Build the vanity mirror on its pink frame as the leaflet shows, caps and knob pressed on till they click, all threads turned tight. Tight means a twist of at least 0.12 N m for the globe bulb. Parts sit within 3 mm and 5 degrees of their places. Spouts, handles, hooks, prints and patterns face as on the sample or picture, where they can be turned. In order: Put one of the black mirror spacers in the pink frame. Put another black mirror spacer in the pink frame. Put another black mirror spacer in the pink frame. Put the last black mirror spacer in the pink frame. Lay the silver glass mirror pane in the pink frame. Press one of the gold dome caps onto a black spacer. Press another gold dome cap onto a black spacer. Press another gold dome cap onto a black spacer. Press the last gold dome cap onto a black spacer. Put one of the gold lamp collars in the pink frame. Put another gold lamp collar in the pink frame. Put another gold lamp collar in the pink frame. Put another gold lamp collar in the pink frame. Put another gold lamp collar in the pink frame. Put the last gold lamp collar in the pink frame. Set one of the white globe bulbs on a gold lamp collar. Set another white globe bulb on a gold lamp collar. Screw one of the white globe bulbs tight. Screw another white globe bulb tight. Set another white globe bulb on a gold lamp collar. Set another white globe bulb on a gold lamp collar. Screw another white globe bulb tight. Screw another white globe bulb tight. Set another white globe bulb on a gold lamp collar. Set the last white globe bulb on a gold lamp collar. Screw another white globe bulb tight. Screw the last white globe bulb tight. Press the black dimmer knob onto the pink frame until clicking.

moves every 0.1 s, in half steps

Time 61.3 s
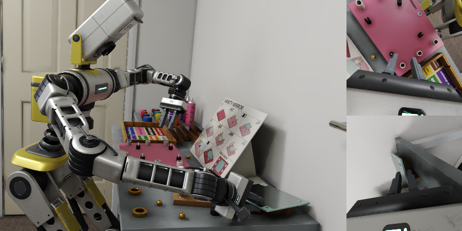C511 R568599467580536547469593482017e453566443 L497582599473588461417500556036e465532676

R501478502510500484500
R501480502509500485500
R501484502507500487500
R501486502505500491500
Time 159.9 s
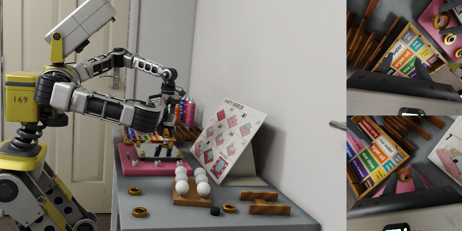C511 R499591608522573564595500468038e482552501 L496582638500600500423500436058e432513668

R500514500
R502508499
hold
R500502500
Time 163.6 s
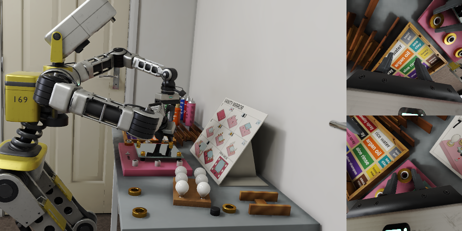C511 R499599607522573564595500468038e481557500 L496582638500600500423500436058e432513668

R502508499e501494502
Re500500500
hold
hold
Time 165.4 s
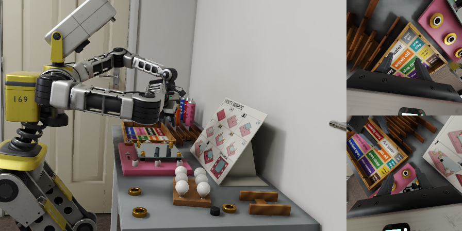C511 R498576599521576561595500468058e482544495 L496582638500600500423500436058e432513668

R486482406e484482413
R484508397496500501500
R483522396494500502500
R481528394493500503500
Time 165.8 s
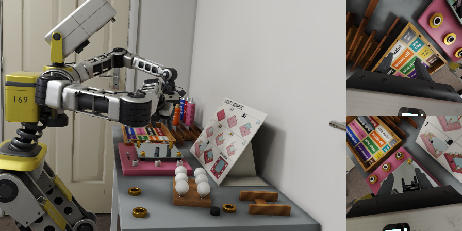C511 R494577577520579558595500468058e477543476 L496582638500600500423500436058e432513668

R483528393494500502500
R483528393494500502500
R483526396494500502500
R483526396494498502500
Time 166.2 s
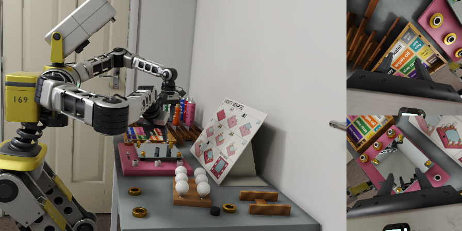C511 R491582557519581556595500468058e464544456 L496582638500600500423500436058e432513668

R483526396494498502500e418490420
R483526393494500502500e411482428
R481526394494500502500
R483526396493500503500
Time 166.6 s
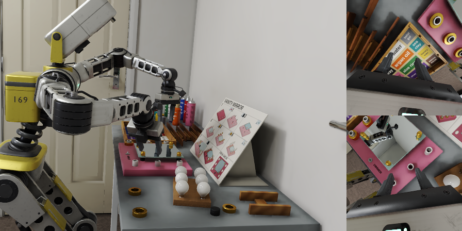C511 R487588533518583552595500468058e444542440 L496582638500600500423500436058e432513668

R484526394493500503500
R484526394494500502500
R484526394494500502500
R483526396494500502500
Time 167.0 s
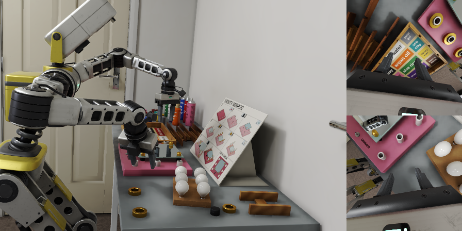C511 R482594508516586548595500468058e424538432 L496582638500600500423500436058e432513668

R482524401494500502500
R486522419
R491522438496500501500
R497526464
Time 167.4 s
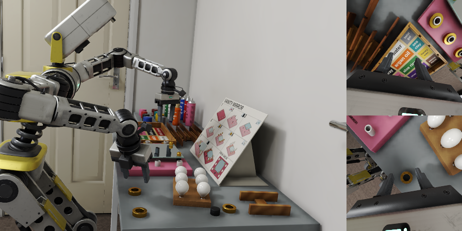C511 R479599492516587546595500468058e411534431 L496582638500600500423500436058e432513668

R499528486
R499522496
R500510500
R500504500
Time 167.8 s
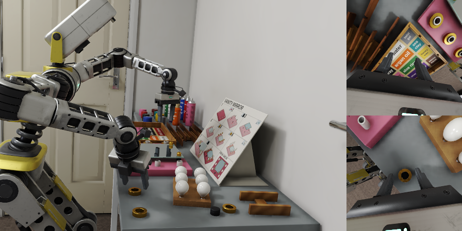C511 R479603491516588546595500468058e411534431 L496582638500600500423500436058e432513668

hold
R500500500
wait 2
R499508498
R497516500
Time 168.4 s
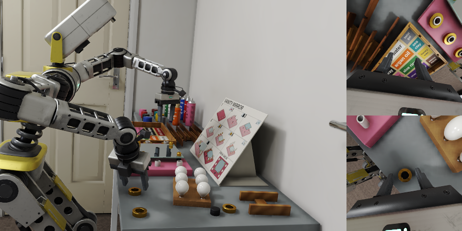C511 R479603491516588546595500468058e411534431 L496582638500600500423500436058e432513668

R497518500
R499514498
R502510499
R502508499
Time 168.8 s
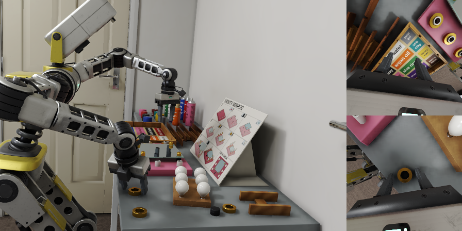C511 R479607491516588546595500468058e412534431 L496582638500600500423500436058e432513668

R500504500
hold
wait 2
R500500500500500500476
hold
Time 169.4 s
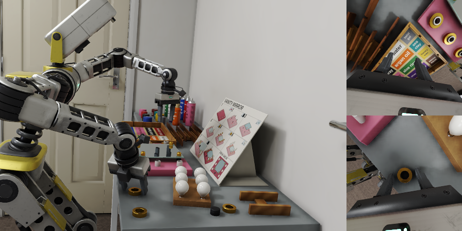C511 R479607491516588546595500468058e412534431 L496582638500600500423500436058e432513668

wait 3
R500500500500500500494
hold
hold
R500482503498498501500
R499466508498496501500
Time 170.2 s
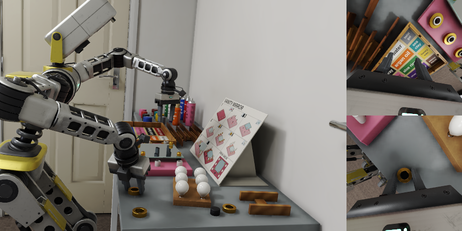C511 R479606491515588545595500468038e412534431 L496582638500600500423500436058e432513668

R495460529500490500500
R493464555502482499500
R490464580500474500500
R489460594501468502500
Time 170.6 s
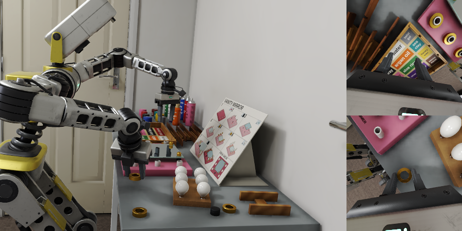C511 R478598502510588547598500480038e417536431 L496582638500600500423500436058e432513668

R488458600501466502500
R487458598500468500500
R486462594500470500500e594516530
R487468585502472499500e587506538
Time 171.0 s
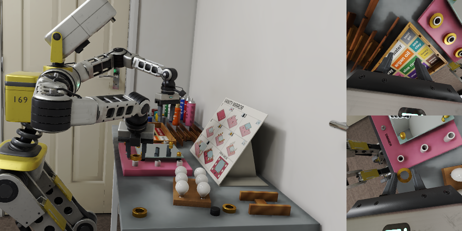C511 R475590520499588547600500502038e437541436 L496582638500600500423500436058e432513668

R491488569502476499500
R493512549501482502500
R497526525501488502500
R499530508
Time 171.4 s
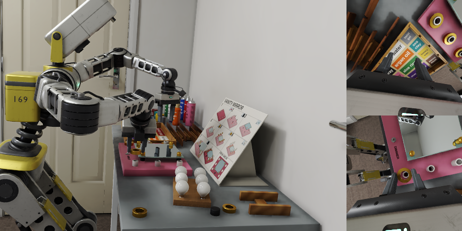C511 R474590534491588547598500519038e448542443 L496582638500600500423500436058e432513668

R500524500500498500500
R500514500
R500506500
R500504500
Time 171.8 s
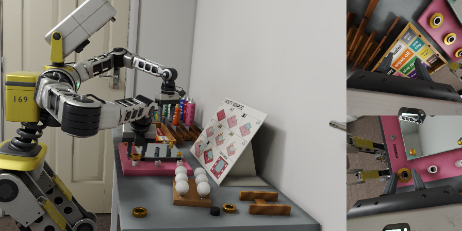C511 R474593534490588547598500520038e449543443 L496582638500600500423500436058e432513668

hold
R500502500
hold
hold
hold
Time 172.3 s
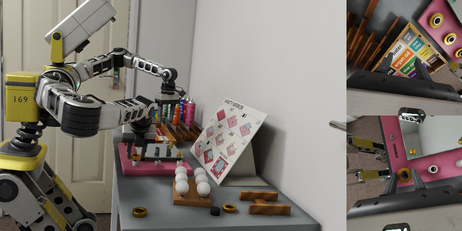C511 R474594534490588547598500520038e449544443 L496582638500600500423500436058e432513668

R502504499
R500506497
R500510497
R500512500
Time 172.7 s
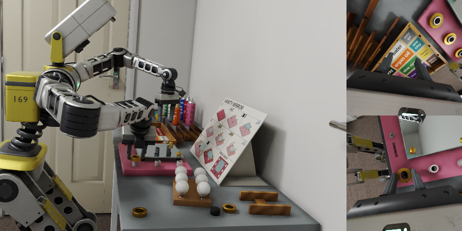C511 R474595534490588547598500520038e448544443 L496582638500600500423500436058e432513668

R500510500
R500508500
hold
hold
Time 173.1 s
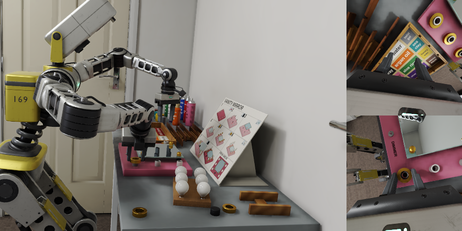C511 R474597534490588547598500520038e448544443 L496582638500600500423500436058e432513668

hold
R500506500
R500514500
R500514500
R500510500
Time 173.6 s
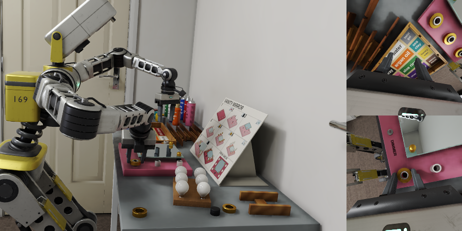C511 R474599534490588547598501520038e448545443 L496582638500600500423500436058e432513668

R500508500
R500508500
hold
hold
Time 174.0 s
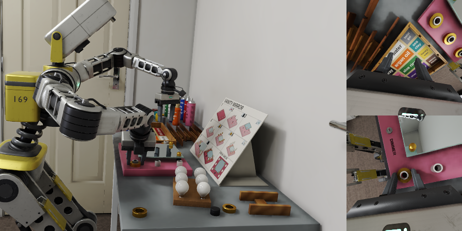C511 R474600534490588547598500520038e448545443 L496582638500600500423500436058e432513668

R500502500500500500510
hold
hold
hold
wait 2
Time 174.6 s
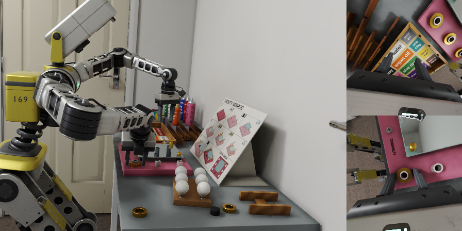C511 R474601534490588547598500520048e448546443 L496582638500600500423500436058e432513668

R500480500500502500510
R502458499500506500500
R509444492500512500500
R520442484500516500500
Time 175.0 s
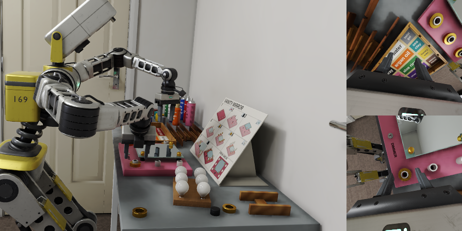C511 R474595533492588547599500517058e447543442 L496582638500600500423500436058e432513668

R539454471500518500500
R553470460500520500500
R567484449500522500500
R578492440500526500500
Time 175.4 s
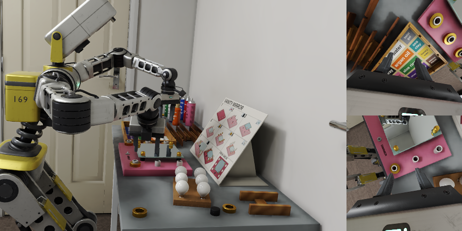C511 R483586526499588548600500503058e443541440 L496582638500600500423500436058e432513668

R584496435500528500500
R585496434500528500500
R585496434499528498500
R585494434499528498500
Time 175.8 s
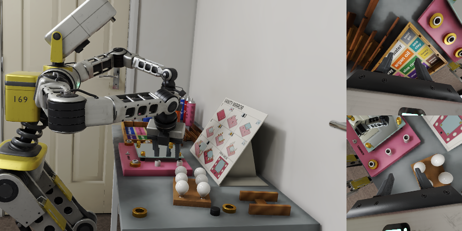C511 R503584510510588547598500479058e442541439 L496582638500600500423500436058e432513668

R587494435500528500500
R587494435500528500500
R584496435499528498500e526494513
R584494435499528498500
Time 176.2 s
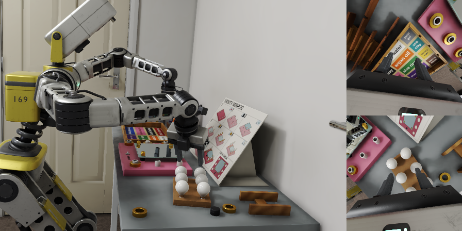C511 R522583496519588544591501459058e446541441 L496582638500600500423500436058e432513668

R587494435499528498500
R585496437499528498500
R578504440499526498500
R570516446500524500500
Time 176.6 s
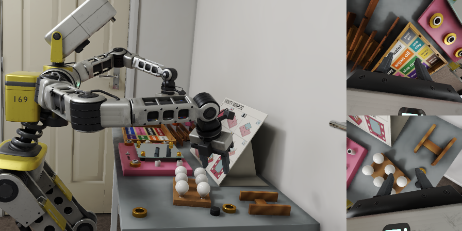C511 R539583482528588539581500442058e454541446 L496582638500600500423500436058e432513668

R556536458500522500500
R542554469499522498500
R526568481499522498500
R512570490499520498500
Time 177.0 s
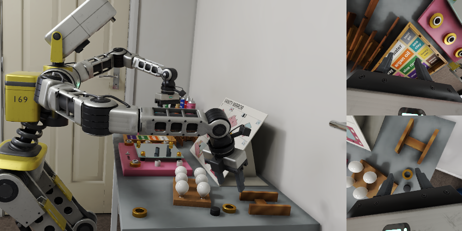C511 R548591475533588535572501431058e458544450 L496582638500600500423500436058e432513668

R503558497499512498500
R500538500500506500500
R500520500
R501510502
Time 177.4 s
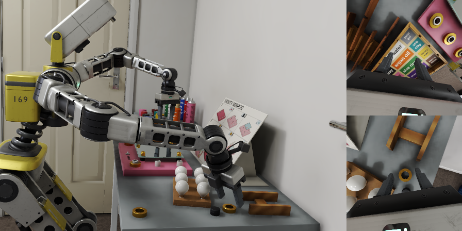C511 R549602474536588532566500425058e458547450 L496582638500600500423500436058e432513668

R500504500
hold
R500500500
hold
hold
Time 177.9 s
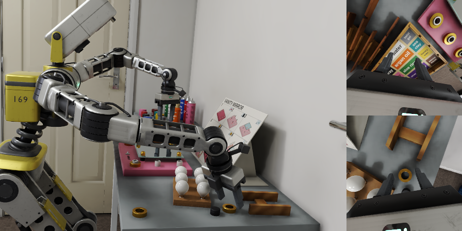C511 R549603474536588532566500425058e458548450 L496582638500600500423500436058e432513668

R499506498
R499514498
R499518498
R498516501
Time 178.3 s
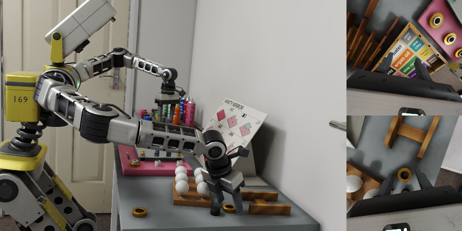C511 R549606474536588532566500425058e458548451 L496582638500600500423500436058e432513668

R500510500
R500506500
R500504500
hold
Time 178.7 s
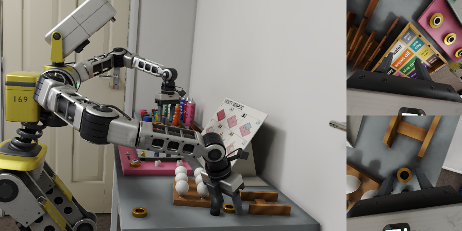C511 R549607474536588532566500425058e458549451 L496582638500600500423500436058e432513668

hold
R499500498500500500476
hold
R500500500
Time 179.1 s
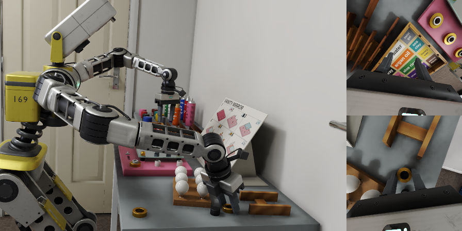C511 R549607474536588532566500425038e458549451 L496582638500600500423500436058e432513668

hold
hold
R500500500500500500494
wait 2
R500480500
R500456500500498500500
R498428501500496500500
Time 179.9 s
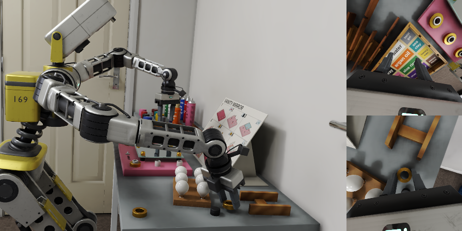C511 R549604474536588532566500425038e458547450 L496582638500600500423500436058e432513668

R496412508500494500500
R488408523500492500500
R479416540500492500500
R468440562500492500500e491474489
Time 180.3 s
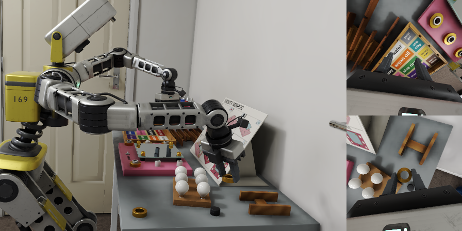C511 R547586477534588534570500428038e457542448 L496582638500600500423500436058e432513668

R458466582498492501500
R452488593500492500500
R449502595501492502500
R449510595501492502500
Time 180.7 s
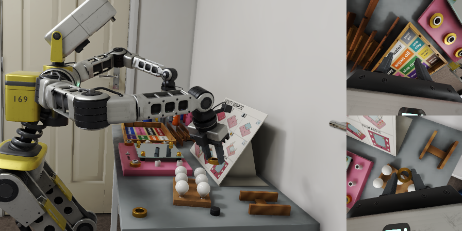C511 R537580498532588535574500433038e455540447 L496582638500600500423500436058e432513668

R450510597500490500500
R450510597500490500500
R450510597501492502500
R450510597501492502500
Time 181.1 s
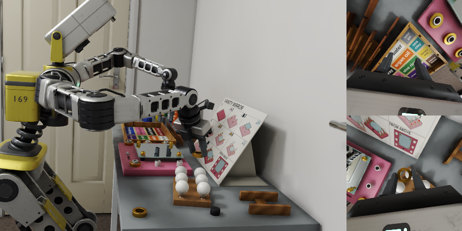C511 R526582519530588537578500438038e457541449 L496582638500600500423500436058e432513668

R450508594500492500500e527496524
R455508585500492500500
R462510571500492500500
R473522553
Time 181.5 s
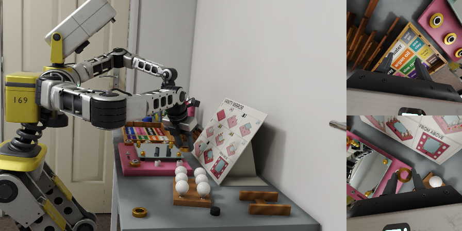C511 R517584537527588539582500443038e463541455 L496582638500600500423500436058e432513668

R480534536503496500500
R489538519503496500500
R497534505500498500500
R498524501
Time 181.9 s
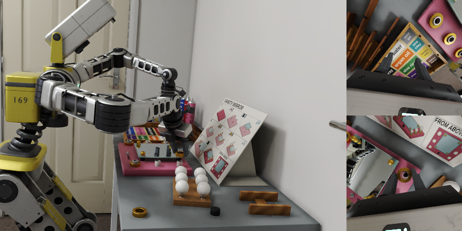C511 R514591542526588540583500444038e465544457 L496582638500600500423500436058e432513668

R500512500
R500506500
R500504500
R500504500
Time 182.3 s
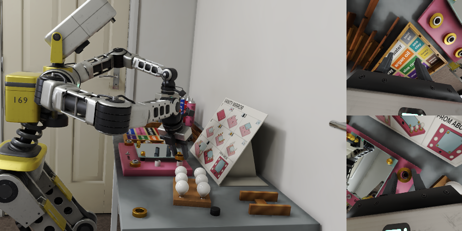C511 R514594542526588540583500444038e465544457 L496582638500600500423500436058e432513668

hold
hold
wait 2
R500502497
R500506497
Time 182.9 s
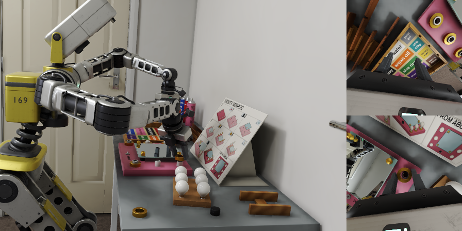C511 R514594542526588540583500444038e465545457 L496582638500600500423500436058e432513668

R499510498
R500510500
R500510500
R500508500
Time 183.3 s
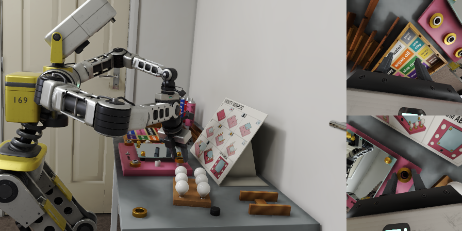C511 R514596542526588540583500444038e465545457 L496582638500600500423500436058e432513668

hold
R500502500
hold
hold
R500506500
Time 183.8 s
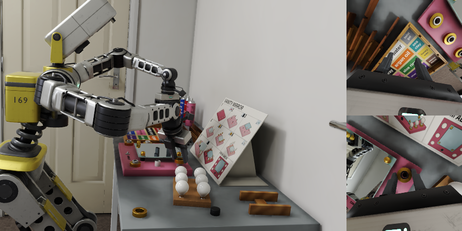C511 R514597542526588540583500444038e465546457 L496582638500600500423500436058e432513668

R500512500
R500514500
R500512500
R500510500
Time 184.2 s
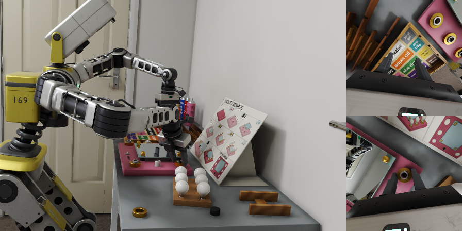C511 R514600542526588540583500444038e465547457 L496582638500600500423500436058e432513668

R500508500
hold
hold
hold
R500500500500500500520
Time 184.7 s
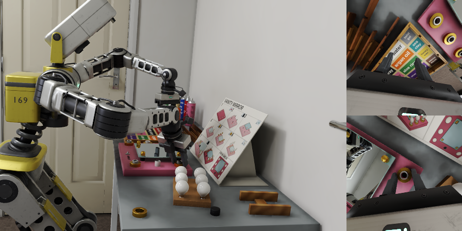C511 R514600542526588540583500444038e465547457 L496582638500600500423500436058e432513668

hold
hold
hold
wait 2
R500480500
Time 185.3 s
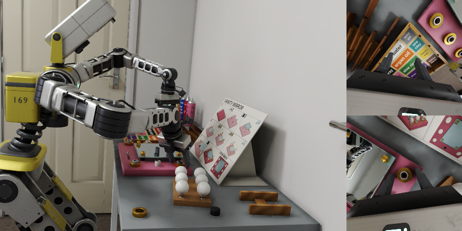C511 R514600542526588540583500444058e465547457 L496582638500600500423500436058e432513668

R499456498
R498434491
R495426481
R489434460
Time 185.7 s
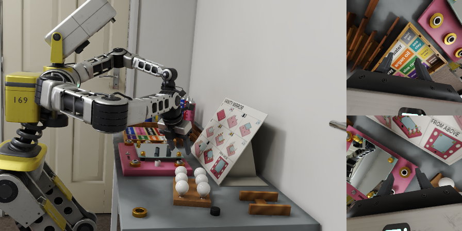C511 R513586539527588540583500444058e464543455 L496582638500600500423500436058e432513668

R481452438e458478457
R474476420e438484442
R472496407e424488438
R468510400
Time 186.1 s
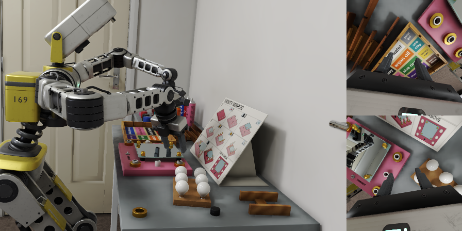C511 R508582524527588540583500444058e451539444 L496582638500600500423500436058e432513668

R467512395
R467512395
R467512395
R467512395
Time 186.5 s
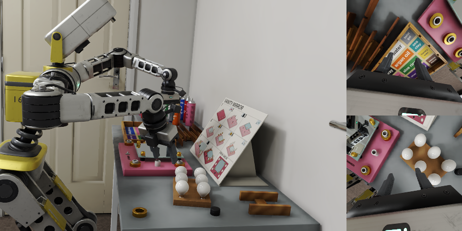C511 R500584498527588540583500444058e430538434 L496582638500600500423500436058e432513668

R467512395
R469512394
R470512396
R470512399
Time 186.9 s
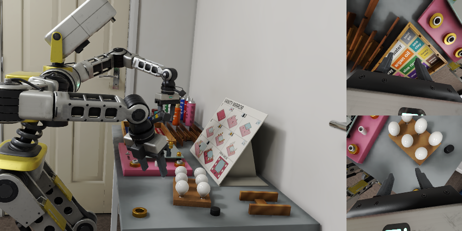C511 R492587476527588540583500444058e411536431 L496582638500600500423500436058e432513668

R470514406
R474520420
R481530438e473502501
R487546459e487506500
